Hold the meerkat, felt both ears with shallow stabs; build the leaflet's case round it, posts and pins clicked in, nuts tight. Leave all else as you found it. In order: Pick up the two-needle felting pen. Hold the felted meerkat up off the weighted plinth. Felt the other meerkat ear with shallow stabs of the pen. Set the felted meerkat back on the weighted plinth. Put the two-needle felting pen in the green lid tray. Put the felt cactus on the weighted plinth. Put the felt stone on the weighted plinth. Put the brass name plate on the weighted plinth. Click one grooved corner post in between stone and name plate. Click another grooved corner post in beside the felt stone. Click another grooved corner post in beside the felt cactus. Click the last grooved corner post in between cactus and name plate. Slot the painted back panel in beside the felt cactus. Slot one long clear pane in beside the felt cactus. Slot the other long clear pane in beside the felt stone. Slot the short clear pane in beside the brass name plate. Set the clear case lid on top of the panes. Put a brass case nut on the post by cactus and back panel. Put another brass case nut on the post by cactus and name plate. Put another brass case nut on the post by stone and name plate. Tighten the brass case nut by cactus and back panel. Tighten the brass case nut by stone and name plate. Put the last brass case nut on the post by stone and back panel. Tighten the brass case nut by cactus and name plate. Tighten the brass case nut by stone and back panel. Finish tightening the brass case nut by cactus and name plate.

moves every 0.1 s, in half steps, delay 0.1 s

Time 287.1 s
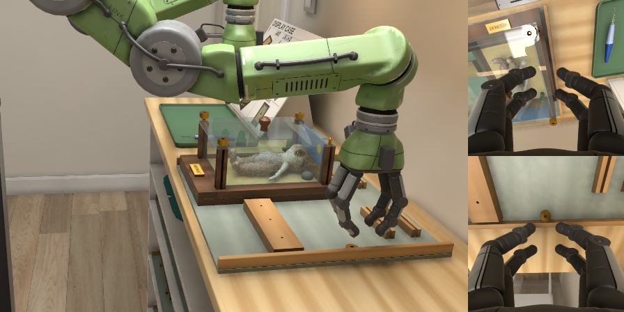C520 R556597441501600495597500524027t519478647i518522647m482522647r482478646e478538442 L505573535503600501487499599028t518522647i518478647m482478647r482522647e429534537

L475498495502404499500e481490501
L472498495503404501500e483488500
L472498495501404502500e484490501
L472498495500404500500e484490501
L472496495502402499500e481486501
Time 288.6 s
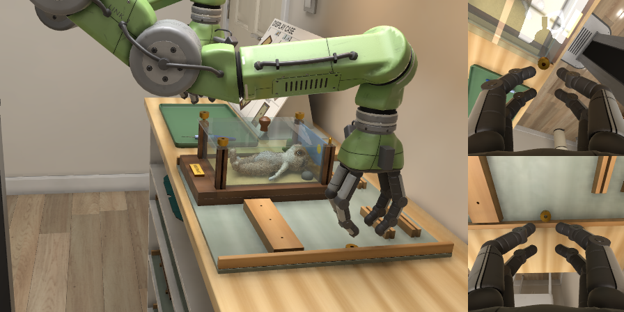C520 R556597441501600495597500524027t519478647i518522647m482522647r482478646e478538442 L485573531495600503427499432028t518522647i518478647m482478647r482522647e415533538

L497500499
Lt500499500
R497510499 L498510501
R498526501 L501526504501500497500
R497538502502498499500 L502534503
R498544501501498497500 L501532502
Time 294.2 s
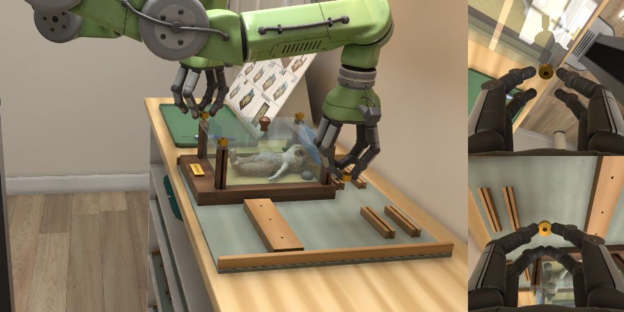C520 R552587473498600505405500470014t518484647i518514646m482505643r482492643e478527450 L486581531496600504427499432027t518521647i518478647m482478647r482522647e414539538

R495484525500422500500
R495486525500420500500
R495486525500420500500
R494486526502422499500
R495484525502422499500
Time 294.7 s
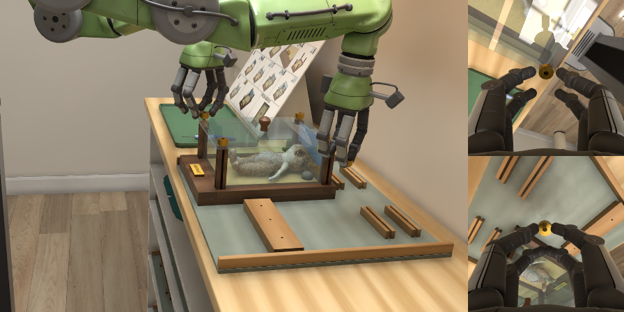C520 R551583480495600502451499413014t518484647i518514646m482505643r482492643e481522454 L486581531496600504427499432027t518521647i518478647m482478647r482522647e414539538

R496484527500422500500
R496484529500422500500
R494484531500422500500
R494484531501422502500
R494482533501422502500e505472518
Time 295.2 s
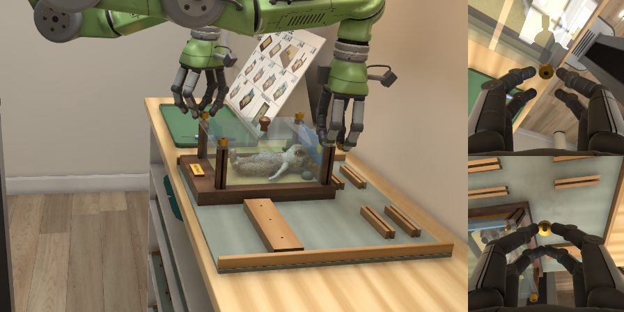C520 R550579489495600498531499405014t518484647i518514646m482505643r482492643e483516459 L486581532496600504427499432027t518521647i518478647m482478647r482522647e414539538

R494482533502424499500e502472518
R492484534502430499500
R493488532500444500500
R495494528500458500500
R497506517501474502500e504510509
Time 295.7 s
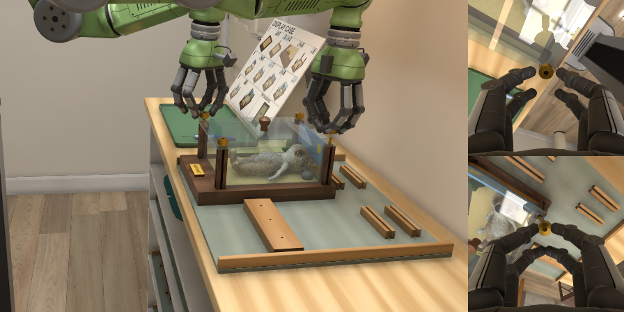C520 R549576497497600495577499436014t518484647i518514646m482505643r482492643e483511463 L486581532496600504427499432027t518521647i518478647m482478647r482522647e414539538

R498514504501488502500e502518503
R497510499e500512500
R499502498
hold
hold
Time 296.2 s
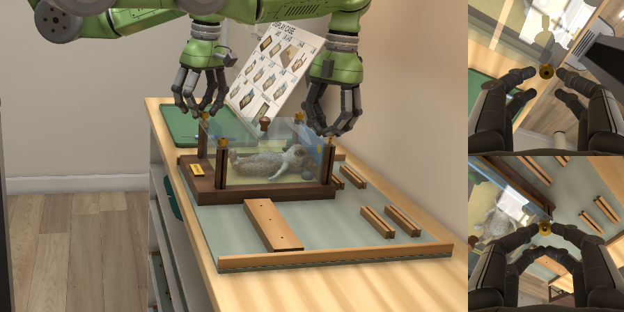C520 R549578499496600495582500443014t518484647i518514646m482505643r482492643e484513464 L486581532496600504427499432027t518521647i518478647m482478647r482522647e415539538

R497498499 L497500499
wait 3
R499500498
R499504498
R499506498
R499508498
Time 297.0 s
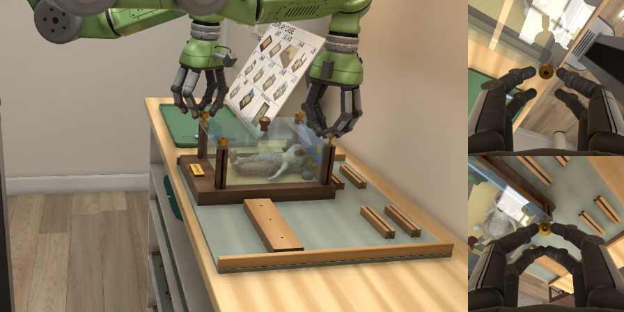C520 R549579499496600495582501443014t518484647i518514646m482505643r482492643e484513464 L486581532496600504427499432027t518521647i518478647m482478647r482522647e414540538

R499508498
R499508498
R497506499
R497506499
R497508499
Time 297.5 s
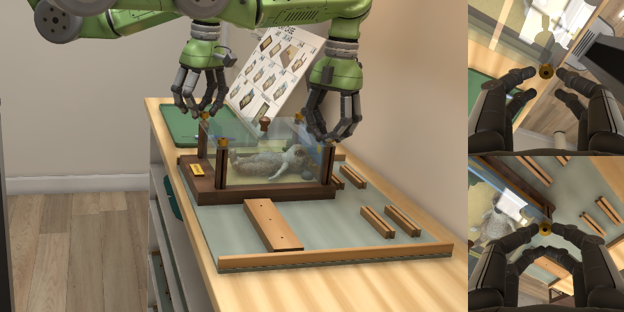C520 R549581499496600495582500443014t518484647i518514646m482505643r482492643e484514464 L486581532496600504427499432027t518521647i518478647m482478647r482522647e414540538

R496510498
R499498498500500500500
hold
hold
R497500499
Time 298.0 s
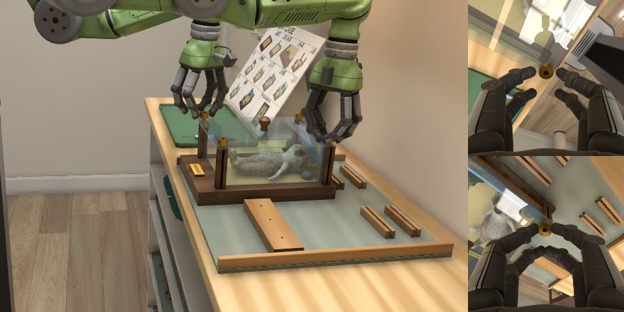C520 R549581499496600496582501443014t518484647i518514646m482505643r482492643e484514464 L486581532496600504427499432027t518521647i518478647m482478647r482522647e415540538

hold
hold
R496498501500510500500 L497500499500504500500t500498500i500503500m500502500r500498500
R494498502500528500500t500510496i500487495m500496498r500505498 L500500500500510500500t500495500i500506500m500505500r500495500
R491500504500564500500t500509497i500488496m500497499r500504499 L500498500500512500500t500495500m500505500r500495500
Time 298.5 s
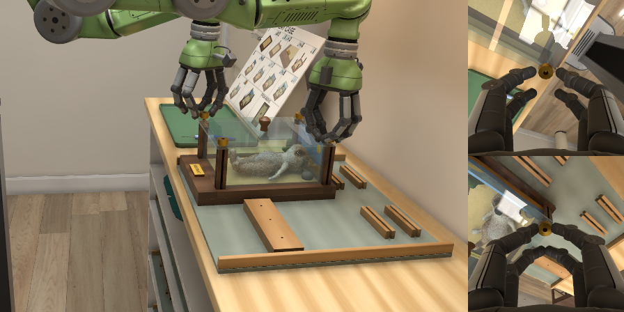C520 R549581499496600496578500438014t518484647i518514646m482505643r482492643e484515464 L486581532496600504425499434025t518520647i518479647m482479647r482521647e414540538

R487500509500598500500t500508497r500503499 L501498502500518500500t500495500i500506500m500505500r500495500
R489498512500614500500i500489496m500498499r500502499 L503500505500552500500t500495498i500508497m500507497r500493497
R491500516500616500500t500507497i500490496m500499499 L509500506500590500500t500484493i500524489m500522490r500478490
R496500515500616500500i500491497m500499500r500501500 L514498503499606498500t501476487i500535480m500532482r500468482
R499500516500616500500t500506498m500499500 L514498500499610498500t500479489i500532482m500522487r500478487
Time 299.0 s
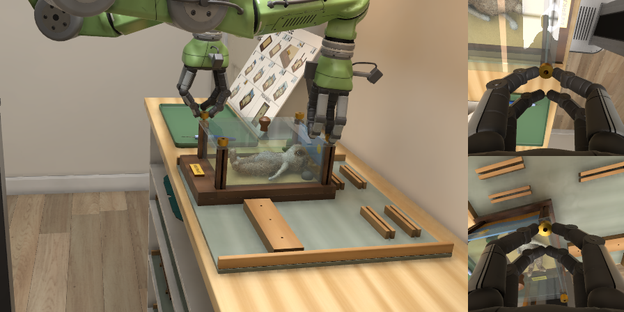C520 R547581503495600501495500400015t518484647i518515646m482506643r482492644e483519464 L488581533498600505402499479014t518514646i518484646m482494642r482506642e415538538

R503500515500616500500t500508497i500489496m500497499r500502499 L514498495500610500500t500480491i500530484m500518491r500483491e500484500
R506498513500616500500i500488495r500503498 L513498491500610500500t500482492i500528486m500515493r500485493e502482499
R510498510502616499500i500488496 L509498489499610498500t500483493i500527487r500486494e500482500
R510498508502616499500r500503499 L508498487499610498500t500484493i500525488m500513494r500487494
R512498504500616500500m500497499 L504498485500610500500t500485494i500524490m500511495r500489495
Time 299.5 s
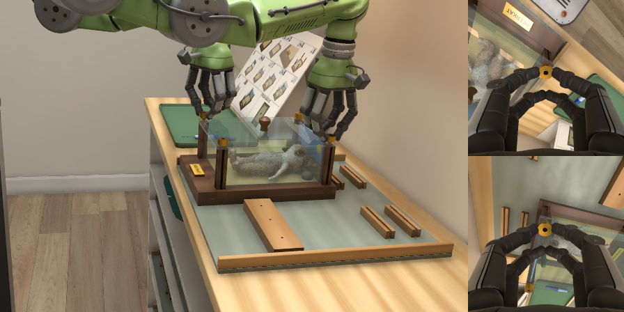C520 R549581507498600505409501460015t518484647i518514646m482505643r482492643e483525464 L492581531504600503433500574013t518514646i518485646m482495642r482506642e415534538

R514500503500616500500t501509497r500504499 L503498483500610500500t500487495i500521491m500509496r500491496
R515498497500616500500 L498498482498608501500t500488495i500519492m500507497r500493497
R513498494502616499500i499489496r500503499 L495500482498610501500t500490496i500517493m500505498r500495498
R510498490502618499500 L491500484500610500500t500491497i500515495m500503499r500497499
R508498487500618500500t500507497i499490496m500499499r500501499 L489498483499610498500t500492497i501513495m500502499r500498499
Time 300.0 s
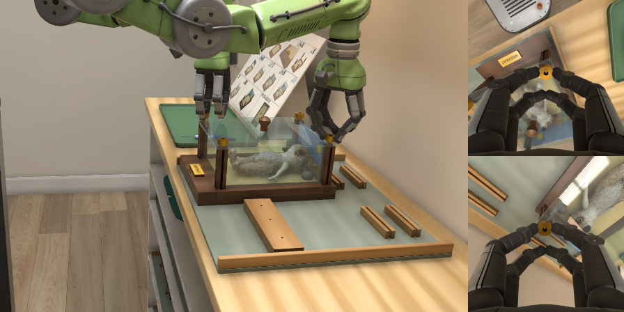C520 R554581506504600504423501564015t519483647i518514646m482505644r482492644e485529465 L493581527504600498531500595014t518515646i518484647m482494643r482506643e415531538

R506500484500616500500t500507498i499491497e503504501 L487500487499610498500t500493497i501512495m500501499r500499499e498498501
R503498483500616500500i499492497m500501500r500499500 L483500490500608500500t500494497i501510496m500499500r500501500e498498501
R500498483500616500500i500491497m500499500r500501500e504500502 L481500494500608500500t500494498i501509497e500502500
R496500483500616500500t500507497e503506501 L481500496500610500500t500492497i501511496m500501500r500499500e498498501
R491500484500616500500e503504501 L480498499500610500500t500488496i501515495m500506498r500494498e497498499
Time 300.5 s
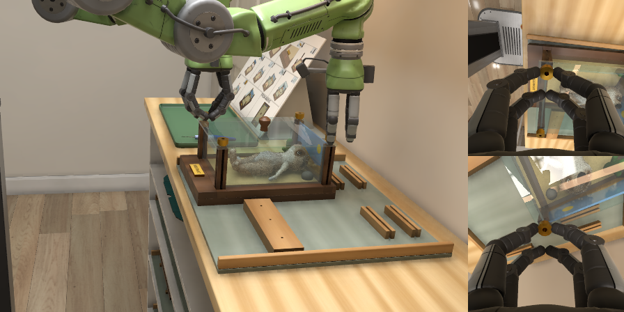C520 R555581502506600498523500597015t518483647i518514646m482506644r482491644e485530465 L490581524501600495598500522015t518516647i518485646m482493643r482508643e414529538

R490498485500616500500t500506498i500492497m500499500r500500499e503498501 L479500502498610501500i501515494m500506497e498502501
R487498487500616500500r500500499 L482500505498610501500t500489496i501514495e497498499
R483498490500616500500i500491497r500501500e502502499 L484500509500610500500t500490496i501512495m500503499r500497499e497494499
R481498494500616500500t500507498e502496499 L486500512500610500500t500491497i501510496m500501500r500499500e497498499
R482500498499608498500m500499499 L487500513500610500500t500492497i501509497m500500501r500500499e497500499
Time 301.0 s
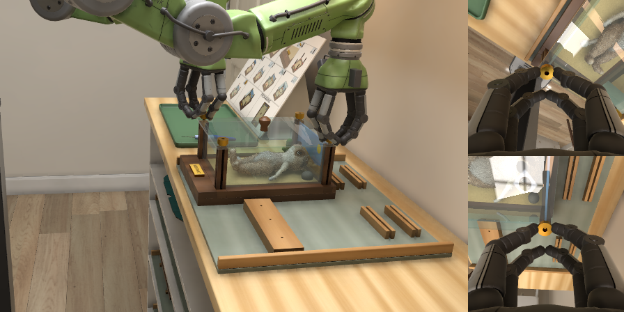C520 R552581498501600494597501524015t518484647i518515647m482506644r482491644e485532465 L485581525496600496568500427014t519516647i518486647m482494643r482507643e412528538

R487500499499568498500t500506498r500501500e499506503 L491500516500610500500t500493497i501508497r500501500e499500498
Rt500505498i500493497m500501500r500499500 L494500516500610500500i501508497m500499500r500501500e500500500
Rt500504499i500494498m500503501r500498501 L499500516498610501500i501507498e502494499
Rt500503499r500497501 L502500513500602500500i501509497m500500499r500499500e502496499
Rt500504499m500501501r500499501 L501500509500562500500t499491497i502512496m500503499r500497499e502500499
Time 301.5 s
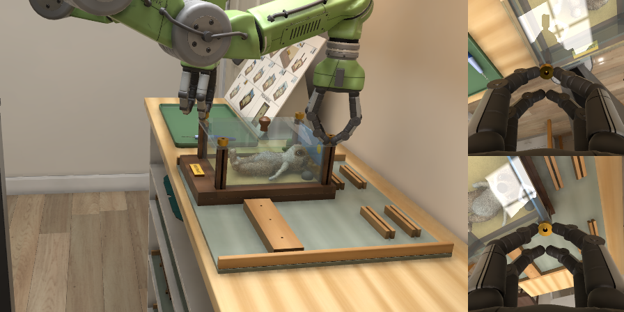C520 R551581498499600494599500483015t518484647i518515647m482507644r482490645e485532465 L484581530494600501471500404015t519516646i518485647m482492644r482508643e412528538

L499498503500522500500t499490496i502514495m500505498r500495498
Rr500501499 Lt500489496i502515494m500505498r500495498
Rr500500499 L497500499t500490496i502514494r500496498
R497498499502502499500t500503499i500496499m500501500r500499500 Lt500493497i501510496m500503499r500498499
R497496499t500501500i500499500m500501500r500499501 L497498499500502500500t500498499i500503499m500501500r500499500
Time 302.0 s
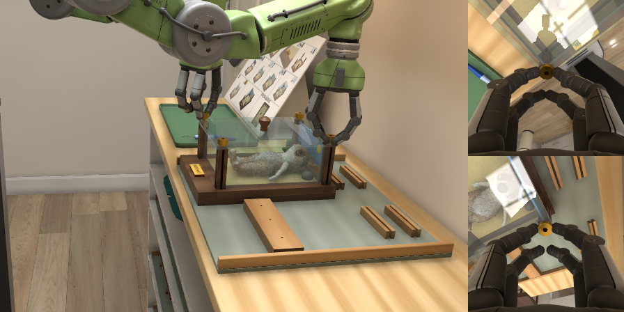C520 R551581498499600494599500483016t518483647i518515647m482508645r482489645e485532465 L485581530495600502454500411014t518516646i518485647m482494643r482506643e412528538

R494494499t500499500i500501500 Lt500501500i500499500m500499500r500501500
R494494499500502500500t500499500m500501500r500499501 L497496499500504500500t500501500i500499500m500499500r500501500
R497496499500496500500t500498500i500501499m500502500r500498500 L497496499500496500500t500502500i500498500m500498500r500502500
R506496498500456500500t500497500i500501499m500503500r500497500 L495496493500452500500t500502500i500498500m500497500r500503500
R512494499500412500500t500494499i500505499m500508500r500493500 L493496486500406500500t500505500i500495500m500492501r500507501
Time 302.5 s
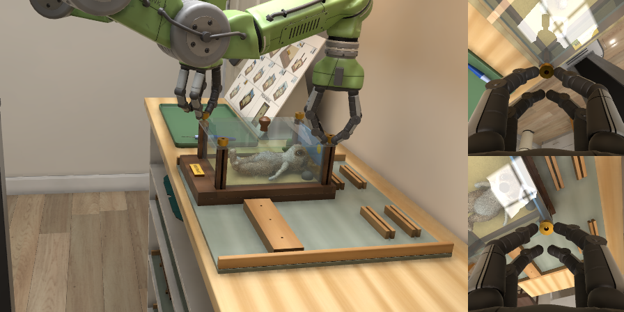C520 R550581498499600494599500488021t518482647i518518647m482510645r482488646e484532464 L485581530494600502458499409019t519518647i518483647m482492644r482508643e412527538

R514496503500394500500t500497500i500505500m500510501r500493501 L498496482502388499500t500503500i500496500m500490502r500509502
R513498505500390500500i500503500r500494500 L500498483502384499500m500491502r500509502
R512498507500390500500t500501499m500505501r500496500 L503498483500382500500m500494502r500507502
R510498510500390500500t500501499i500499500m500503501r500498500 L508498483500382500500m500496501
R506498513500390500500 L510500486500384500500r500503501
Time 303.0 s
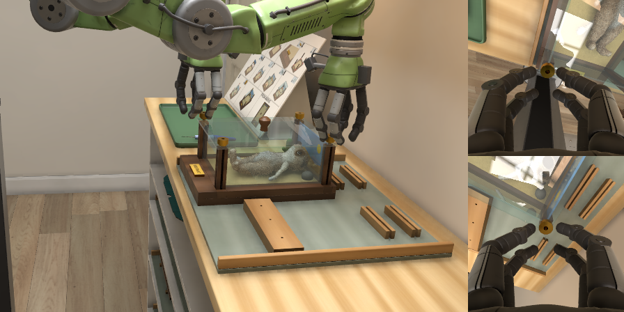C520 R554580500504600496563500578028t518478647i518522646m482520646r482480646e485529465 L485580526496600497560500420027t519521647i518479647m482481646r482519646e413534538

R503498515500390500500 L513500491500384500500
R500498514500390500500e500484500 L515498494501384502500e513520498
R496498515500390500500e498482501 L515498497501384502500e513518498
R493498515500390500500e498486501 L514500500500384500500e509514499
R490500514500390500500e498488501 L514500503500382500500e509512499
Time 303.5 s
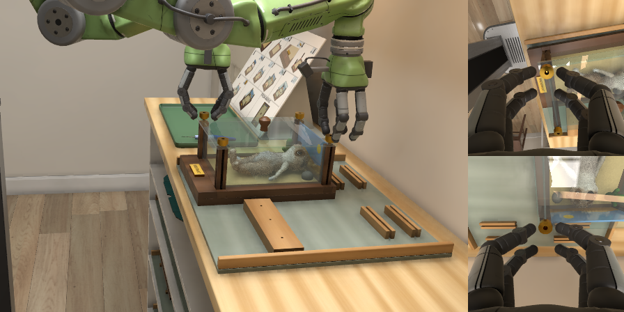C520 R555580504505600502464500593027t518479646i518521646m482521646r482479646e485526465 L489580524500600495598501518027t519521647i518478647m482479646r482521646e416540538

R486498512500392500500 L513500508500382500500e509512499
R484498509500390500500 L511498512500382500500e509510499
R485498506500390500500 L507498514501384502500e506510498
R482498502500390500500 L504500517503384501500e506506498
R480500499500390500500e497492499 L499500516502384499500e500500500
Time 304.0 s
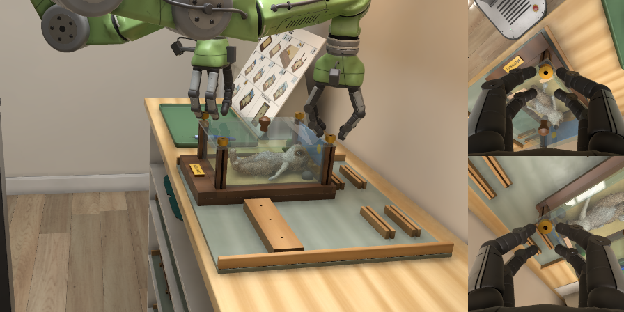C520 R552580507501600505401500516027t518479646i518521646m482521646r482479646e484522465 L493580527504600498527501596027t519521647i518478647m482479646r482521646e418543537

R482498498500390500500e499500498 L497498514500384500500e500496500
R483498492500390500500 L493500515500382500500
R485500489500390500500 L490500514500382500500
R488500486500392500500 L486498512500384500500
R490498485500390500500 L484498509501384502500
